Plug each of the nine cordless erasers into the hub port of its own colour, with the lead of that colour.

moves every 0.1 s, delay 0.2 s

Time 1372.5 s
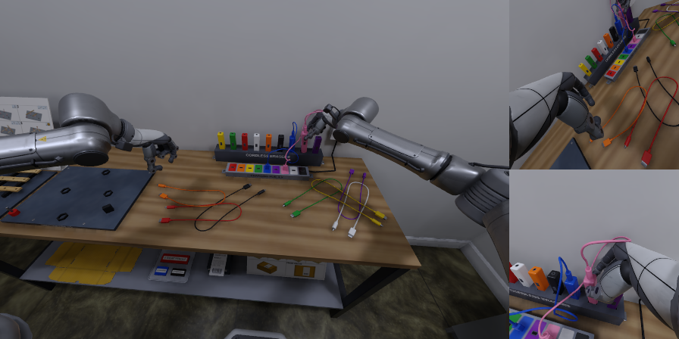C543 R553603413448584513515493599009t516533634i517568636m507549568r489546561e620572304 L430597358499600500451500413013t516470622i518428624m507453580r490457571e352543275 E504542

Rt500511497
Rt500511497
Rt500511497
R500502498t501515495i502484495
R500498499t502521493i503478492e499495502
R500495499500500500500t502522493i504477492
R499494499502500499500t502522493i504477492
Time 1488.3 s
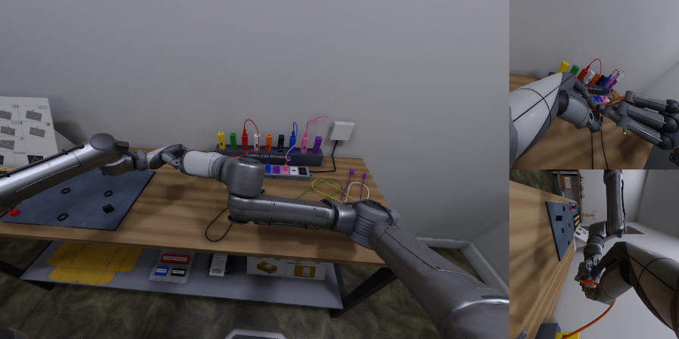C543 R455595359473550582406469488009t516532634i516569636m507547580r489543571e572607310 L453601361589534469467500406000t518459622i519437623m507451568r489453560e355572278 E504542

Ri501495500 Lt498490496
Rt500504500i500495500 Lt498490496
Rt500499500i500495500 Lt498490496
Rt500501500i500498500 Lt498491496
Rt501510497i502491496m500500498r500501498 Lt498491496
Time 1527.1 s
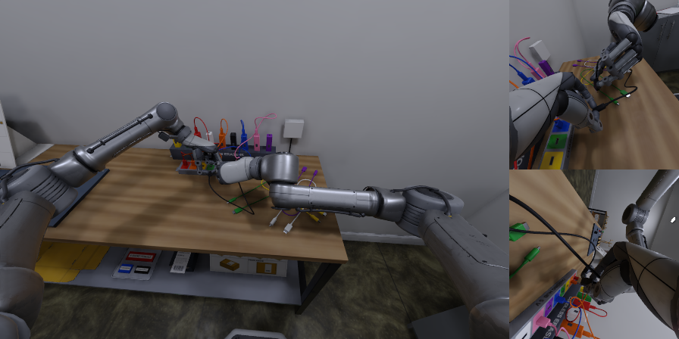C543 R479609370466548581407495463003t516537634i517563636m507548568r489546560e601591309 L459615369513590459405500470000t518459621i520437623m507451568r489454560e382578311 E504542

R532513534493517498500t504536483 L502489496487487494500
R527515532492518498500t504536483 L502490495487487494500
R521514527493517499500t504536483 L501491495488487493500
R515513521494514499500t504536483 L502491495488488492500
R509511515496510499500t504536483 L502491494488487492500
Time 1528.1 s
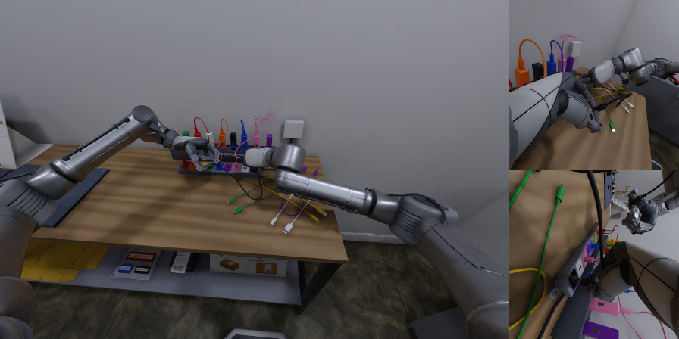C543 R499622393501564577400496504003t516537634i517563636m507548568r489546560e597597308 L463605364557557440427500431000t518459621i520437623m507451568r489454560e373582300 E504542

Rt504536483 L505493490491488490500
Rt504536483 L504494491493490491500e490505485
Rt504536483 L503495492495492493500
Rt504536483 L503496494496494494500
Rt504536483 L503497495
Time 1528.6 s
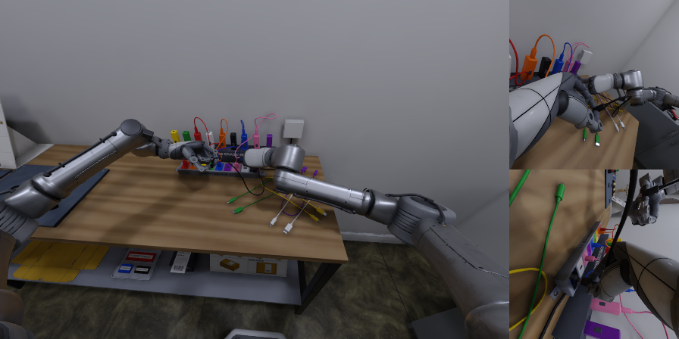C543 R499622393501564577400496504003t516537634i517563636m507548568r489546560e597597308 L465601360574539446441500419000t518459621i520437623m507451568r489454560e367585292 E504542

Rt504536483 L502498497499499498500
Rt504536483
Rt504536483
Rt504536483
Rt504536483
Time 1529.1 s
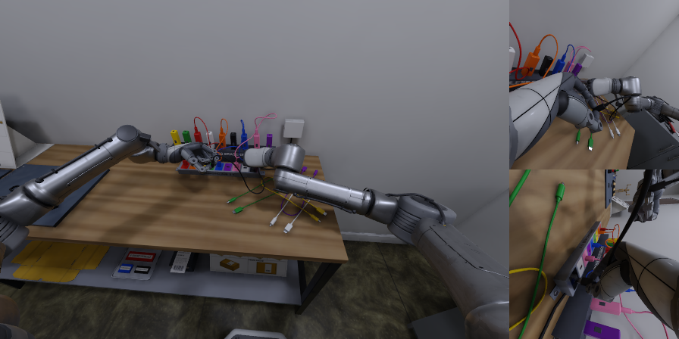C543 R499622393501564577400496504003t516537634i517563636m507548568r489546560e597597308 L466600359578534448444501417000t518459621i520437623m507451568r489454560e366586290 E504542

Rt504536483
Rt504536483 L502500499
Rt504536483
Rt504536483
Rt504536483
Rt504536483
Rt504536483
R500500499499500501500t504536483
R499501499497501501500t504536483
R500502499497501500500t504536483
R500503499t504536483
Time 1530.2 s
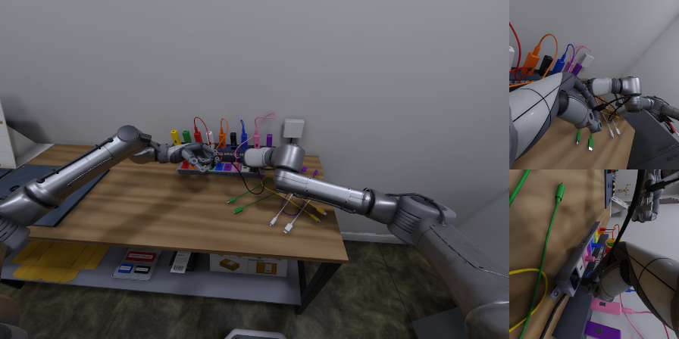C543 R498623393500565576400495504003t516537634i517563636m507548568r489546560e596597308 L466600359578534448444501417000t518459621i520437623m507451568r489454560e366586290 E504542

R501503499t504536483
R501503498t504536483
R501503499t504536483
R501504499t504536483
R501504499t504536483
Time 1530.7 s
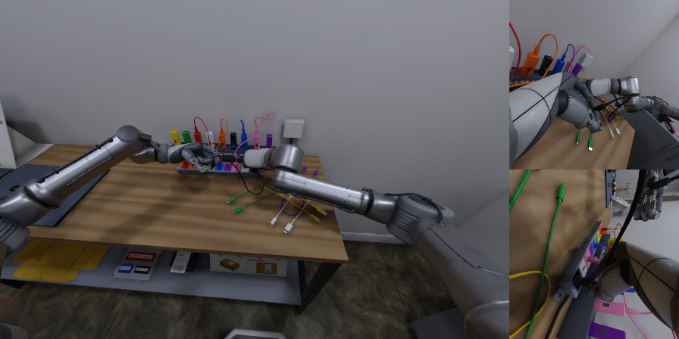C543 R498624393501566575400496505003t516537634i517563636m507548568r489546560e596597308 L466600359578534448444501417000t518459621i520437623m507451568r489454560e366586290 E504542

Rt504536483
Rt504536483
Rt504536483
Rt504536483
R501504499t504536483
R502506499499499501500t504536483
R502508499t504536483
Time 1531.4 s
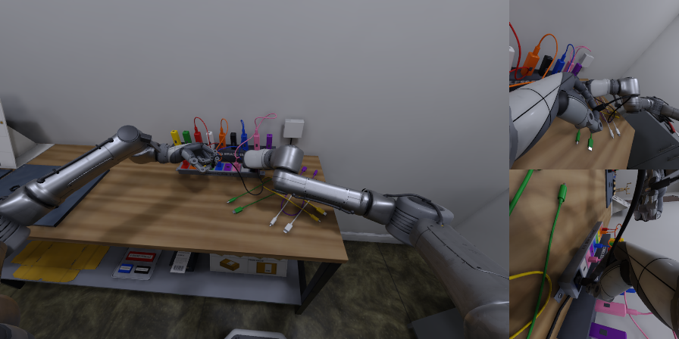C543 R498625393501566576400496505003t516537634i517563636m507548568r489546560e596598308 L466600359578534448444501417000t518459621i520437623m507451568r489454560e366586290 E504542

R502509500t504536483
R502510500500500500500t504536483
R502511500t504536483
R502511500t504536483
R502512500t505536483
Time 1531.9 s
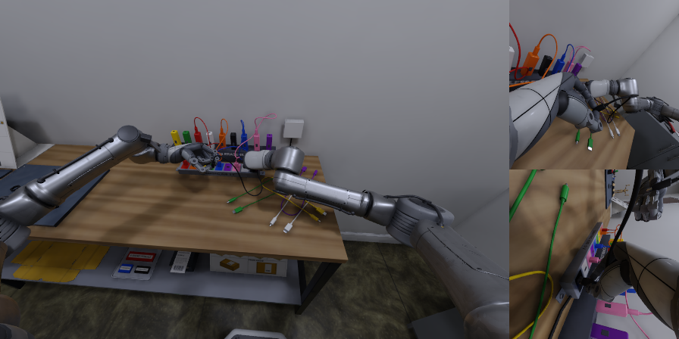C543 R498626394499565576400495504003t516537634i517563636m507548568r489546560e596599308 L466600360578534448444501417000t518459621i520437623m507451568r489454560e366586291 E504542

Rt505536483
Rt505536483
R502503500t504536483
R502501499t504536483
Rt504536483
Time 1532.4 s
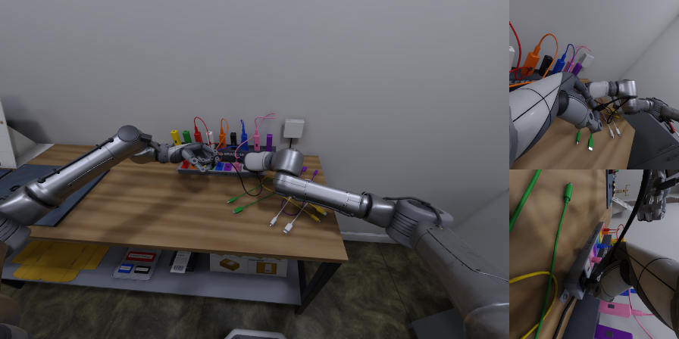C543 R499627393499565576400495504003t516537634i517563636m507548568r489546560e596600307 L466600360578534448444501417000t518459621i520437623m507451568r489454560e367586290 E504542

R501501499t504536483
Rt504536483
Rt504536483
Rt504536483
R501500499t503528488i505471486m500500502r500500502
Rt501512496i502488495m500499508r500499506
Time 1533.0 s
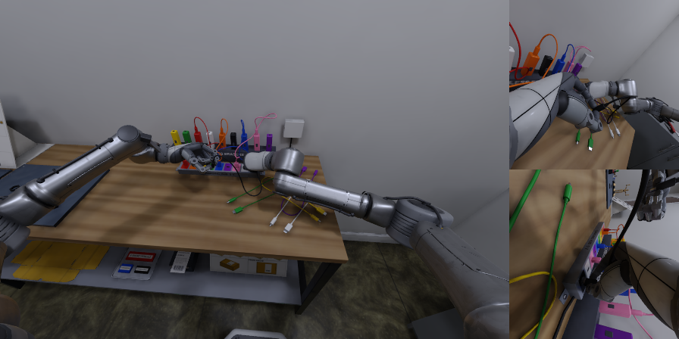C543 R498627393499566575400495504003t516537634i517563636m507548568r489546560e596599307 L466600359578534448444501417000t518459621i520437623m507451568r489454560e366586290 E504542

Rt499498500i499503499m500499506r500499508
R501499499t499496500i498505499m500499508r500500508
R501497499t499496501i499504500m500500506r500499508
R500494499i499503500m500499505r500498507
R500493499t500499500i500501500m499500504r500498505
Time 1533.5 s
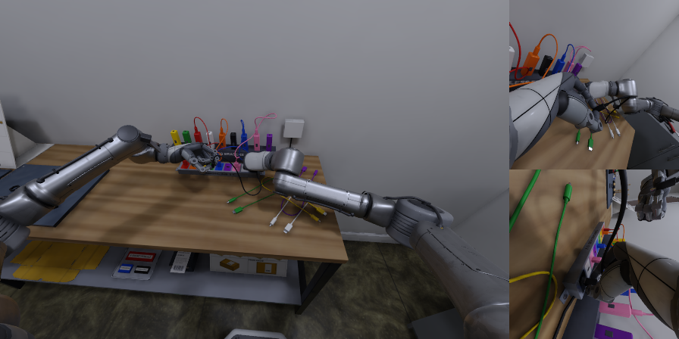C543 R498627393500566575400495504008t516533634i516568635m507547578r489545570e596599307 L466600359578534448444501417000t518459621i520437623m507451568r489454560e366586290 E504542

R501493500i500499500
R501493500
R501492499r499500500
Rm500500499r500500498
R501497499m500500498r500501497
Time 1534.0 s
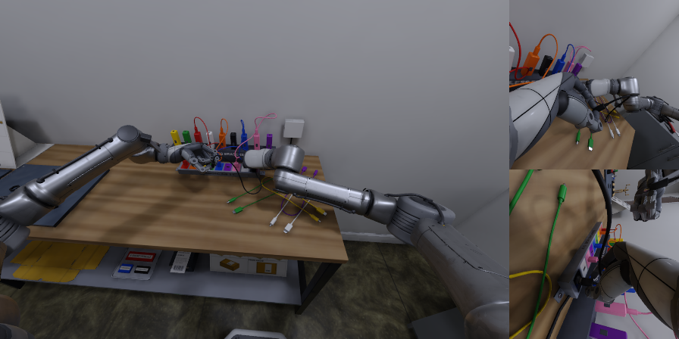C543 R498624393500566575400495504009t516533634i516569636m506547582r489543575e596597308 L466600359578534448444501417000t518459621i520437623m507451568r489454560e366586290 E504542

hold
Lt503491497i501510495
hold
hold
hold
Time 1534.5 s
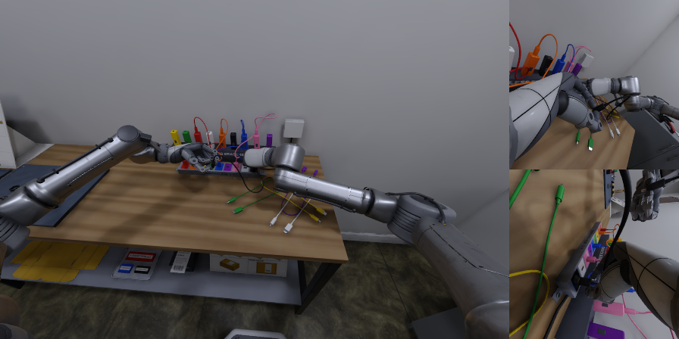C543 R498623393500566575400495504009t516533634i517568635m506547580r489544572e597597308 L466600359578534448444501417000t518459622i519438623m507451568r489454560e366586290 E504542

hold
hold
hold
hold
hold
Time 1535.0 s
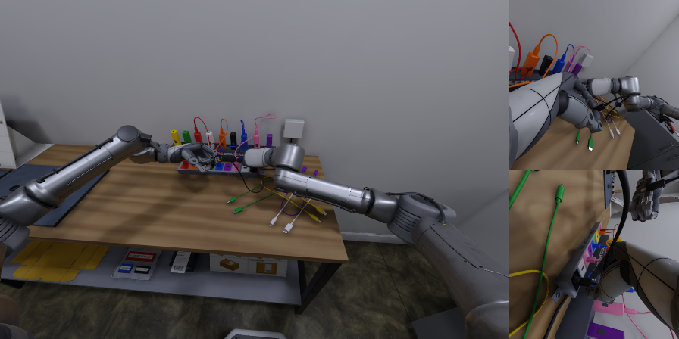C543 R498623393500566575400495504009t516533634i517568635m506547580r489544572e597597308 L466600359578534448444501417000t518459622i519438623m507451568r489454560e366586290 E504542

hold
R500498501
R499498502
R499498503
R500499503
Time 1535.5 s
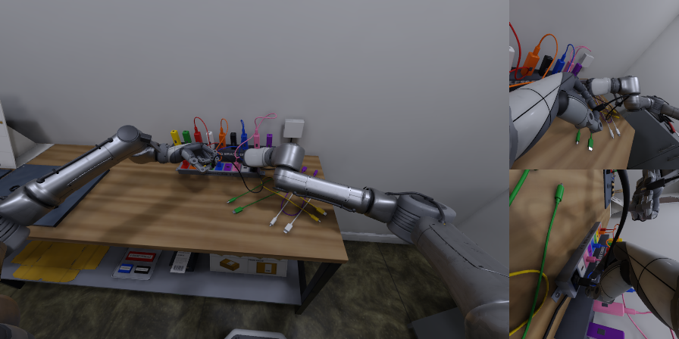C543 R498623394500566575400495504009t516533634i517568635m506547580r489544572e596596309 L466600359578534448444501417000t518459622i519438623m507451568r489454560e366586290 E504542

hold
hold
hold
R501498499t500503500i500497500
Rt501504500i501495500
Rt501504500i501495500
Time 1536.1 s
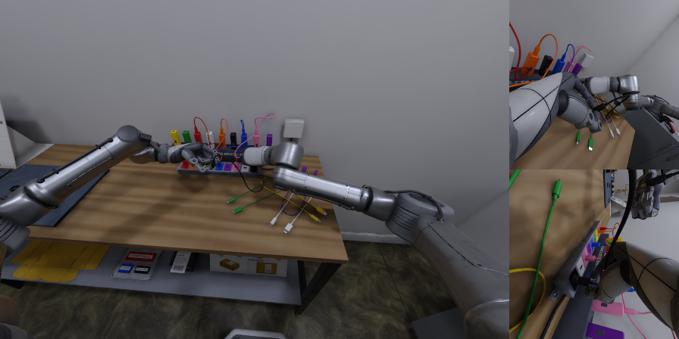C543 R498623395500566575400495504008t516533634i517567636m506547580r489544572e596596309 L466600359578534448444501417000t518459622i519438623m507451568r489454560e366586290 E504542

Rt501504500i501495500
Rt500499500i500495500
Rt500504499i500495499
Rt501509498i501491497m500500498r500500497
Rt501510498m501500497
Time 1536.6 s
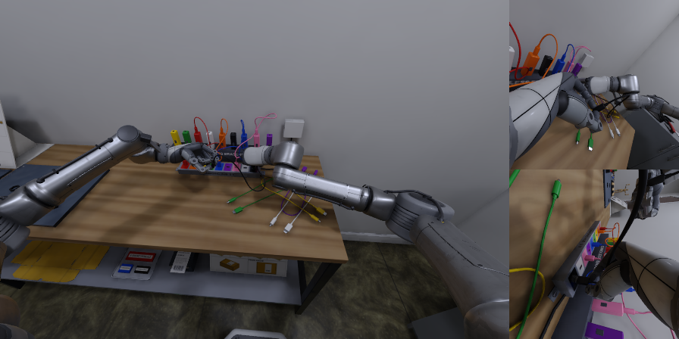C543 R498623395500566575400495504003t516535634i517562636m506547580r489544572e596596310 L466600359578534448444501417000t518459622i519438623m507451568r489454560e366586290 E504542

Rt501508498m501500496r500500497
Rt500508498i501493498m500500497r500500497
Rt501509497i502492497m500500497
Rt501511497i502490497m500500497r500501498
Rt501512496i502490496r500501498
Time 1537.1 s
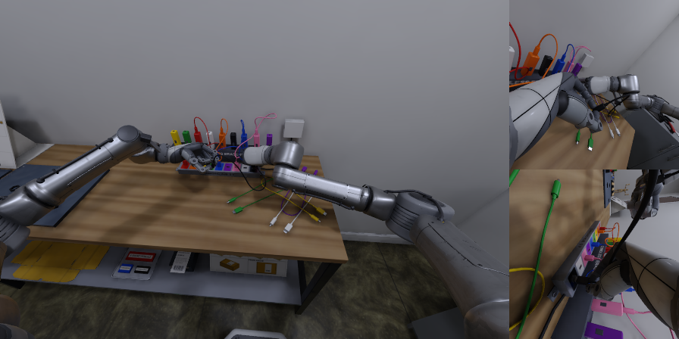C543 R498622395500566575400495504000t517538634i518559635m507547576r489544567e596596310 L466600359578534448444501417000t518459622i519438623m507451568r489454560e366586290 E504542

Rt501512496i501490496m500500498
Rt501513496i502489496r500500498
R501501498t501514495i502488495m500500498
R501501497t501515495i502487495
R502502496t501516495i502485494
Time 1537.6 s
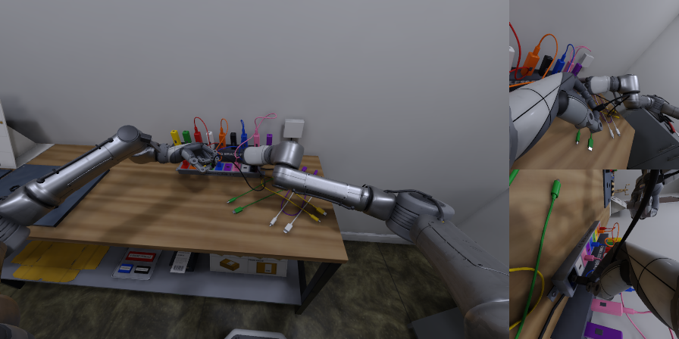C543 R498622395500566575400495504000t517540634i518557635m507547573r489545564e596596310 L466600359578534448444501417000t518459622i519438623m507451568r489454560e366586290 E504542

R502502495t502517494i503485493r500501500
R502502495t502518494i503483493r500501499
R502503497t502519493i503482492
R502504499t502520492i503481491m500501499
R501506499t502521492i504480491r500500499
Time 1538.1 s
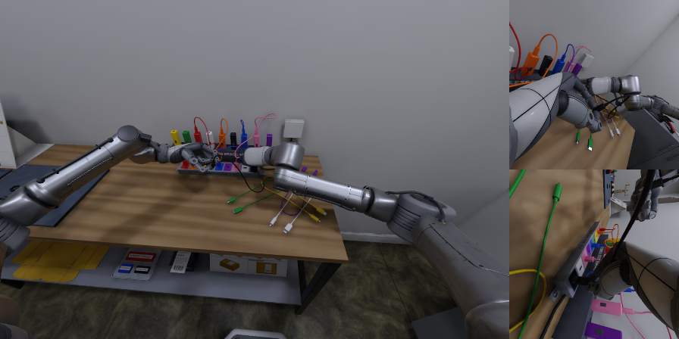C543 R498622394500565576400495504000t517541634i518557635m507547572r489546563e597596309 L466600359578534448444501417000t518459622i519438623m507451568r489454560e366586290 E504542

R501509499t502522491i503479490m500501498
R502512499t502523490i504478489
R503515500t502524490i504477489r500501499
R503519501t502525489i504476488m500500499
R503521501t503526489i505475488m500500499
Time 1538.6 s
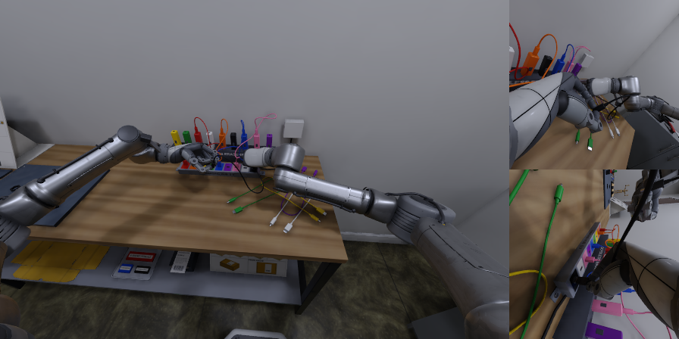C543 R498623394499565576400495504000t517542633i518556635m507549570r489546562e596598309 L466600360578534448444501417000t518459622i519438623m507451568r489454560e366586291 E504542

R503519499t503525489r500500499
R503518499t503525489i505475487m500500499
R502511499t503525489i505474487
R501504499t503525489m500500499
R501502498t503525489
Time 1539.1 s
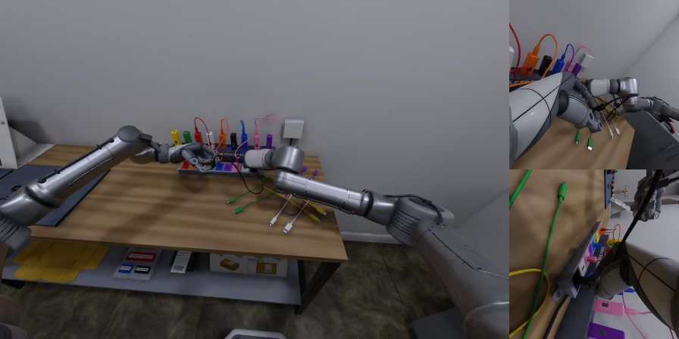C543 R498624395499564577400495503000t517542633i518557635m507549569r489546560e596598309 L466600360578534448444501417000t518459622i519438623m507451568r489454560e367586291 E504542

Rt503526489
Rt503526489
Rt503526489
Rt503526489
Rt503525489
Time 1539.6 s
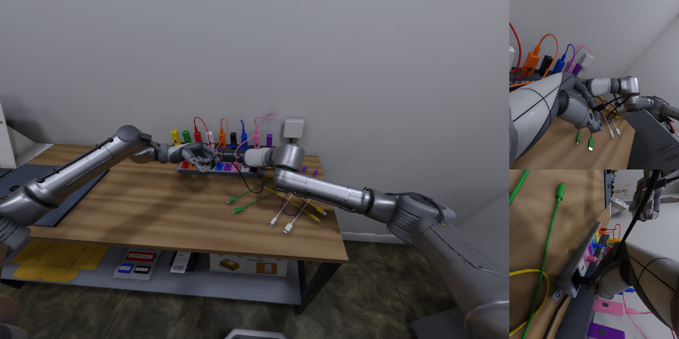C543 R498624394500565576400495504000t517543633i518557635m507549568r489546560e596597309 L466600359578534448444501417000t518459622i519438623m507451568r489454560e366586290 E504542

R501501498t501518492i503482491m500499502r500499502
R501499497t499502498i500499498m500498504r500499506
R501499496t498489501i497512500m500500508r500499506
R501499495t498487501i495515500m500500507r500499506
R501496494t498487501i497515501m500500507r500499505
R501493493t499494500i498505500r500499504
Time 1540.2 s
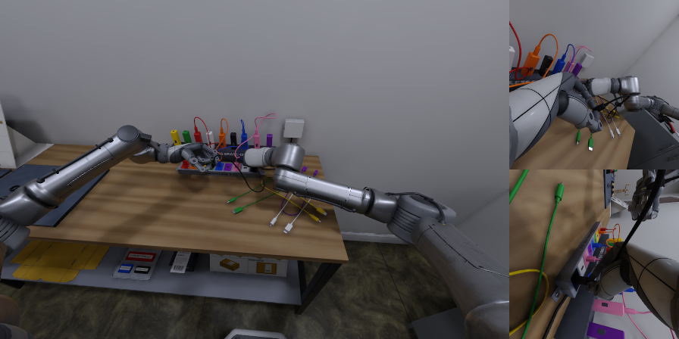C543 R498623393500566575400495504007t516534634i517567635m507548576r489545567e597597308 L466600359578534448444501417000t518459622i519438623m507451568r489454560e366586290 E504542

R503489488t500499500i499500500
R505483481
R509475470t500501500
R512468462
R511466455
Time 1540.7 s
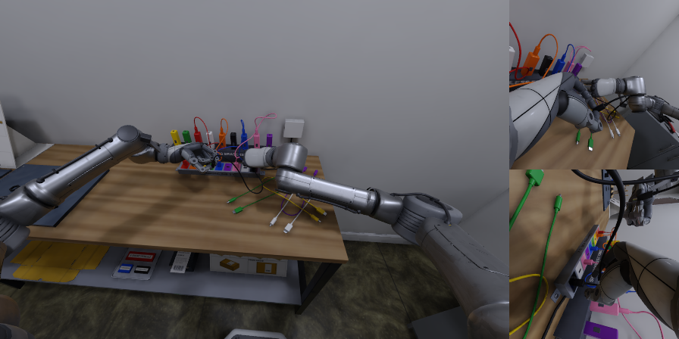C543 R500618387500566575400495504014t515529634i516572635m507547580r489544571e602595307 L466600359578534448444501417000t518459622i519438623m507451568r489454560e366586290 E504542

R508468452
R504470451500500501500
R500471450
R493472450502501503500
R486474451503501505500
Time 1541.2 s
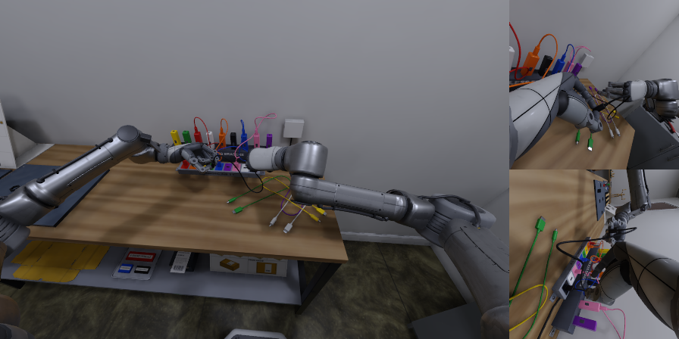C543 R503602364499565576400494504014t515529634i516572635m507547580r489544571e610592304 L466600359578534448444501417000t518459622i519438623m507451568r489454560e366586290 E504542

R476476454504501506500
R467478459505501507500
R458482470506501508500 L500499499
R452487483507501509500
R450495501507501509500
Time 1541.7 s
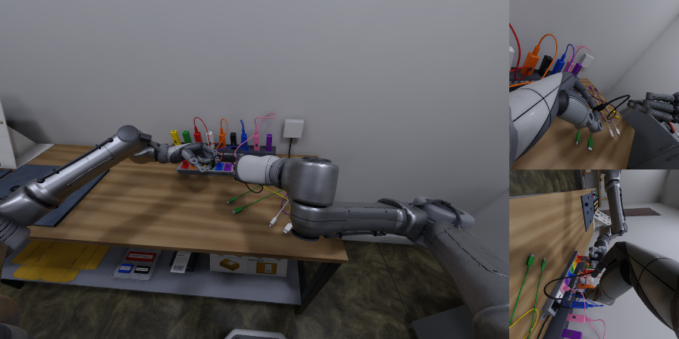C543 R492589342494560580401484505014t515529634i516572635m507547580r489544571e595600308 L466600359578534448444501417000t518459622i519438623m507451568r489454560e366586290 E504542

R453503516506501509500 Lt501491497
R466509525505501506500
R480512527503500503500
R491512524e500501499
R496510520e503499500
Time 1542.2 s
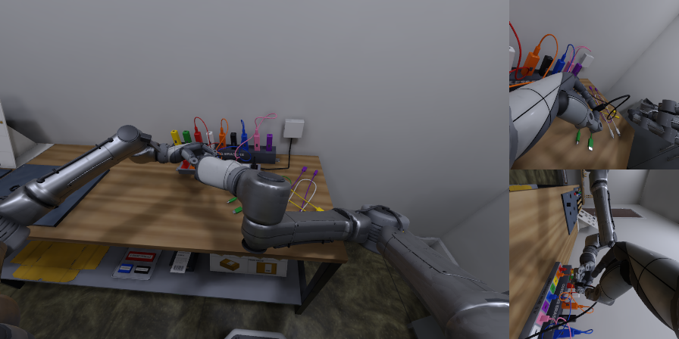C543 R469590349489550586404471505014t515529634i516572635m507547580r489544571e577608308 L466600359578534448444501417000t518459622i519438623m507451568r489454560e367586290 E504542

R499508515
R500506511
R500503505
hold
hold
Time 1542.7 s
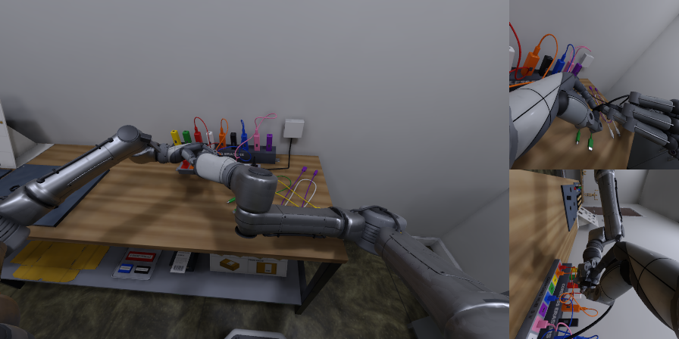C543 R467594356488550586405471504014t515529634i516572635m507547580r489544571e577608308 L466600359578534448444501417000t518459622i519438623m507451568r489454560e367586290 E504542

R501499499
Rt500501500
R501500502503501501500t501504500i501496500
R501500503506501501500
R500500502505501500500t500504500i500496500
Rt501503500i500496500
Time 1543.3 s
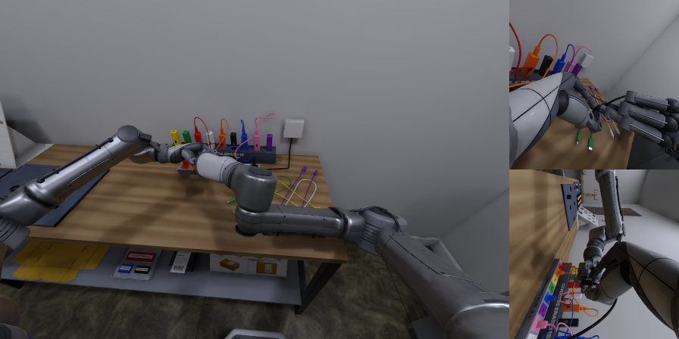C543 R467594357489547588405470504009t516532634i517569635m507547580r489544571e577610307 L466600359578534448444501417000t518459622i519438623m507451568r489454560e367586290 E504542

Rt500503500i500496500
R501499499t500503500i500496500
Rt500503500i500496500
Rt501504500i501496500
Rt500502500i500495500
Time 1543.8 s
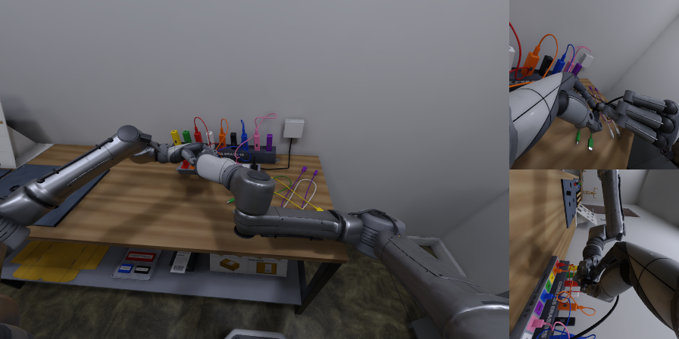C543 R467594358489545589405470504003t516536634i517564635m507547580r489544571e577610307 L466600359578534448444501417000t518459622i519438623m507451568r489454560e367586290 E504542

Rt500503499i500496499
Rt501512496i502488495m500500497r500500498
Rt502521492i504481491r500500497
Rt502522491i504480491m500500496r500500497
Rt502522491i503480491m500500497r500500497
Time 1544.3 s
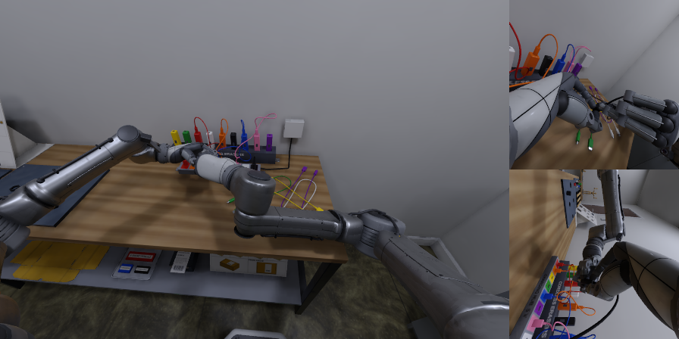C543 R467594358489545589405470504000t517538634i517561635m507547578r489544570e577610307 L466600359578534448444501417000t518460622i519438623m507451568r489454560e367586290 E504542

Rt502521492i502479491m500500497r500500497
Rt502521492m500500497r500500497
Rt502521492m500500497r500501497
Rt502520492m500500497r500501497 Lt501490496i502510495
Rt502520492m500500497r500501497 Lt501489496
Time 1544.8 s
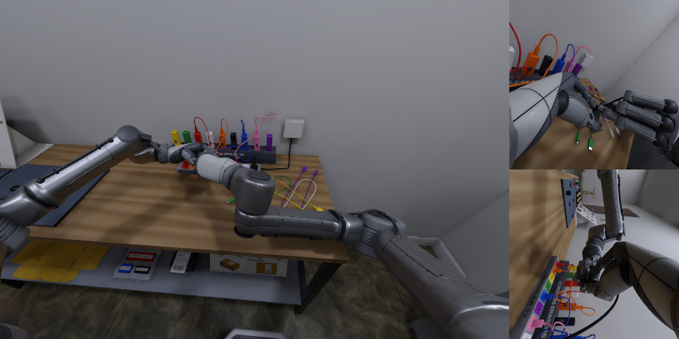C543 R467594358489545589405470504000t517540633i525561635m507547573r489544565e577610307 L466600359578534448444501417000t518460622i519438623m507451568r489454560e367586290 E504542

Rt502520492m500500497r500501497 Lt501489496
Rt502520492m500501497
Rt502520492r500501499
Rt502520492
Rt502520492 Lt501488495i501508497
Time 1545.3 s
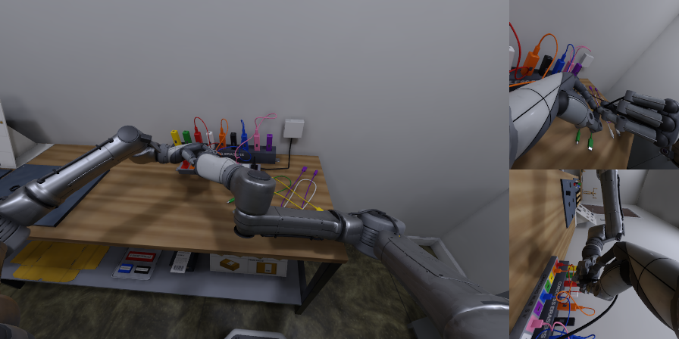C543 R467594358489545589405470504000t517540633i526560635m507548568r489546561e577610307 L466600359578534448444501417000t518460623i520439622m507451568r489454560e367586290 E504542

Rt501515494i495484493m500500502r500500501 Lt501488495
Rt500504498i494496497m500499506r500499505 Lt501490496i500503500
Rt499494500i494507500m500497509r500497508 Lt501490496i500504500
Rt499494500i497512501m499499509r500499506 Lt501493497i500501500m500500501
Rt499495501i497512502m499500506r500499506 Lt500496498i500499501m500501502r500501502
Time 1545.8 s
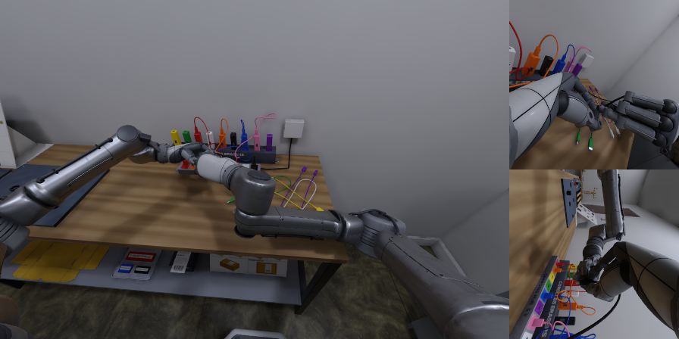C543 R468594358489545589405470504001t516536634i520559634m507547572r489545564e577610307 L466600360578534448444501417000t519457622i520445620m507451568r489454560e366586290 E504542

Rt499496501i498505501 Lt500495498i500501500m500501503
Lt500494498i500502500
Rt500500499 Lt500493498i500503500
Rt500502500 Lt501493497i501504499
Rt500502500 Lt501492496i501506498m500499500
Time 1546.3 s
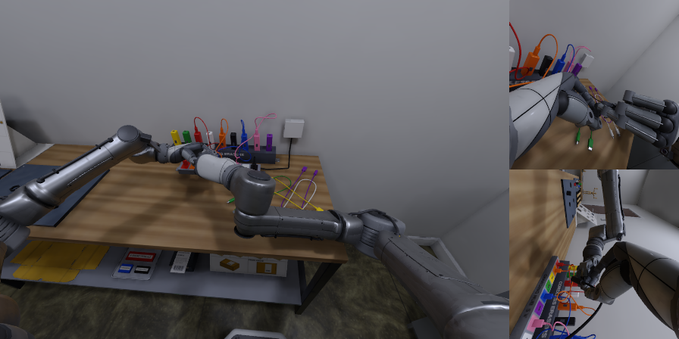C543 R467594358489545589405470504013t515529635i516571636m506547580r489544571e577610307 L466600359578534448444501417000t519456622i520443621m507453570r489455562e367586290 E504542

Lt501491496i501507497m500499499
Lt501490496i501507497r500499499
R501498497t500498500i500501500 Lt501497498i500501500m500500497r500499497
R502495491t499495500i500504500 Lt500498499i500499501m500500499r500500499
R502492485t499494500i500505500 Lm500501502r500501502
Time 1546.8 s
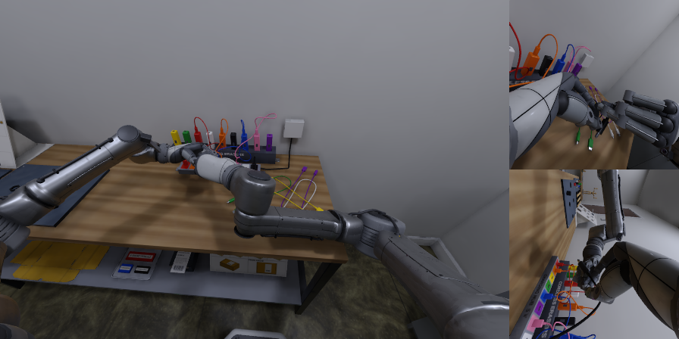C543 R467594358489545589405470504011t515531635i516571636m506547580r489544571e577610307 L466600359578534448444501417000t519455622i520444622m507452569r489454562e367586290 E504542

R503490482 Lt500498499i500499500m500501504r500501503
R503490482 Lr500501503
R503491483 Lm499500502
R503491483 Li500501500r500500502
R502491483 Lm500500501
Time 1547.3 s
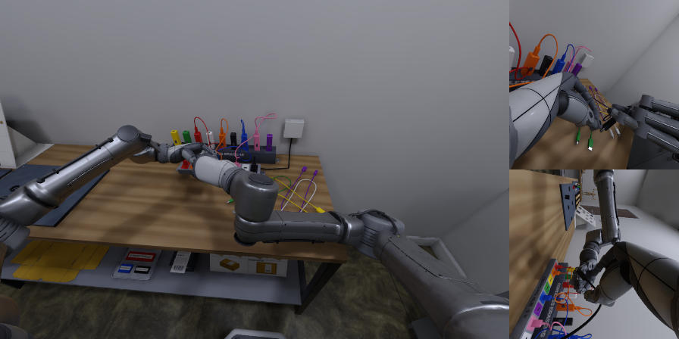C543 R468591351489545589405470504020t514525635i517576636m506547580r489544571e576610307 L466600359578534448444501417000t519456622i520442622m507453572r489455564e367586290 E504542

R502491485 Lm500500501
R502495491 Lt500498499
R502498496
Lt500497499
R501499499 Li500502500
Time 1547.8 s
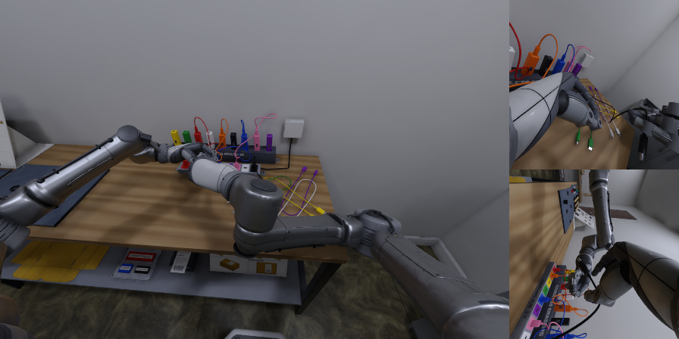C543 R469587344489545589405470504020t514525635i517576636m506547580r489544571e575610307 L466600359578534448444501417000t519456622i520442623m507453573r489455565e367586290 E504542

hold
Rt500501500 Lt500497499
R501497497495500499500t500497500i500503500
R502495496490500499500t499494499i500507499
R505493496485500499500t499491499i500510499
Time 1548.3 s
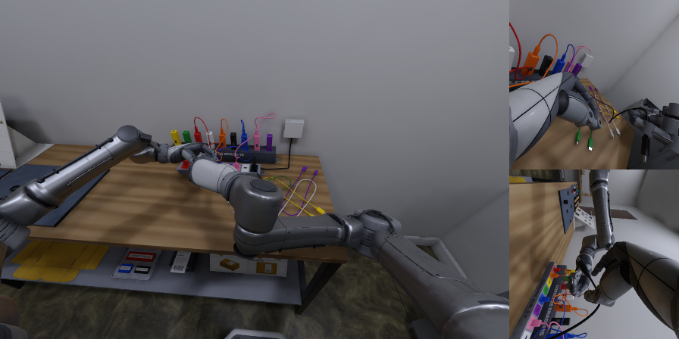C543 R469587344489546588405470504020t514525635i517576636m506547580r489544571e574609308 L466600359578534448444501417000t519455622i520442623m507453573r489455565e367586290 E504542

R507492497481500498500t498490500i499511500
R509490498479500497500t498489500i499511500
R510490498479500497500t499490500i500510500
R512490499480500498500t499493500i500506500
R514490499480501498500
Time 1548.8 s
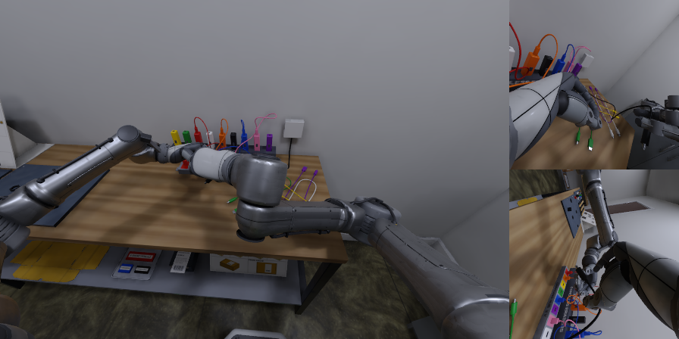C543 R472585343491570571404476512042t512511634i516592635m506547580r489544571e573600314 L466600359578534448444501417000t519455622i520442623m507453573r489455565e367586290 E504542

R516490500480500497500
R517490501479500497500
R519489502479500498500
R521489502479500498500
R524488502479500498500
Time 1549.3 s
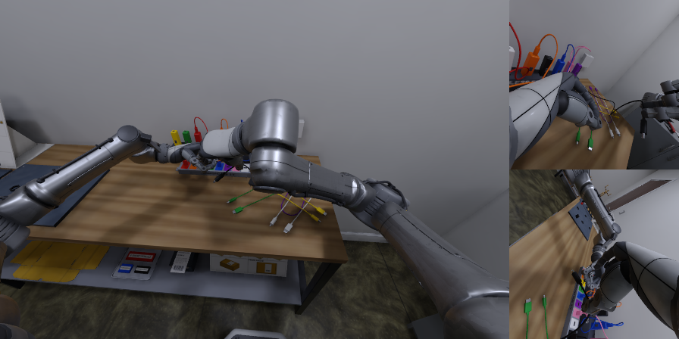C543 R479581342495591541403486519050t511506634i516596635m506547580r489544571e576591318 L466600359578534448444501417000t519455622i520442623m507453573r489455565e366586290 E504542

R526488503480500497500
R526488503483500498500
R523490502486500498500
R520492501489500499500
R515492501493500499500
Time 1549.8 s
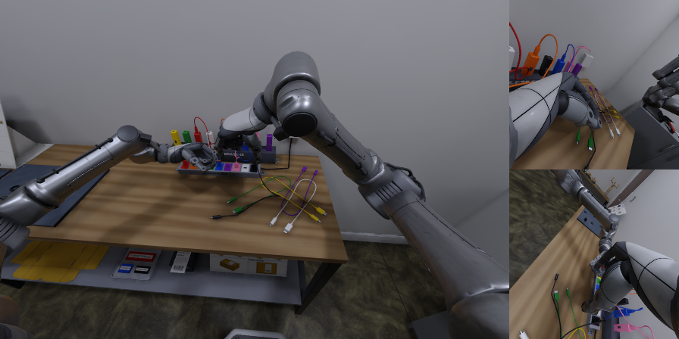C543 R492576342499600507402497522050t511506634i516596635m506547580r489544571e582583320 L466600359578534448444501417000t519455622i520442623m507453573r489455565e366586290 E504542

R509486500496500499500
R504479500
R501475499e504476506
R501477499e509471505
R501484499e507479503
